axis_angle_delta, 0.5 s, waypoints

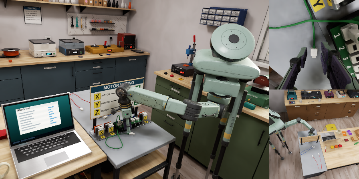R 528 -481 46, -8 15 -99, -88 -47 0, 30. Base. Camera 1481 -187 704, -89 -26 -38, -31 95 9

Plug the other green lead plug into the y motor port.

position: -0.2 0.4 -2.5; rotation: 0.00 0.00 -1.00 1.0; gripper: 2.4
base: 0.0 0.0 0.0
